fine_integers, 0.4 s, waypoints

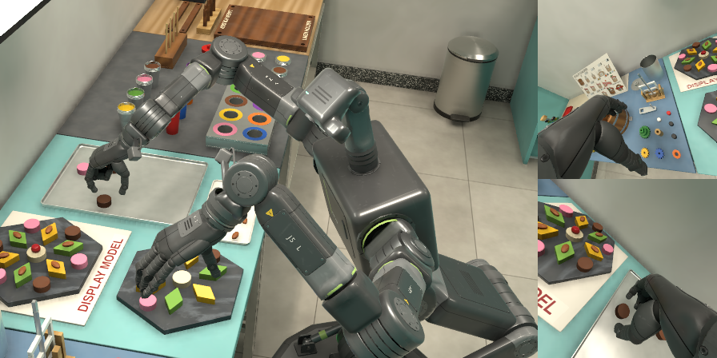R 625 -267 67, -1 0 -100, 96 -29 -1, 32, tips 15 14 124, 15 79 125, 6 43 74, -10 40 66, -21 39 60. L 546 287 300, 0 0 -100, -100 0 0, 96, tips 15 12 123, 21 -106 124, 4 -106 125, -13 -107 122, -28 -104 102. Base. Camera 687 1130 1139, -25 -76 -60, -96 26 7
62519,-26708,6688,-25228,-18634,43,3203,1471,1414,12392,1504,7926,12490,625,4309,7384,-1017,4040,6639,-2109,3933,5953,54568,28748,30002,22206,-22198,-15,9600,1505,1202,12308,2108,-10566,12424,399,-10619,12530,-1252,-10691,12154,-2812,-10437,10222,0,0,0

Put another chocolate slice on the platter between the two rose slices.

63665,-29154,5106,-25701,-17963,56,3193,1484,1482,12388,1506,7945,12492,626,4310,7395,-1026,3970,6575,-2161,3903,5970,54631,28749,29978,22209,-22200,-8,9600,1505,1202,12308,2108,-10566,12423,399,-10619,12530,-1252,-10691,12154,-2812,-10437,10222,-4,-2,-2
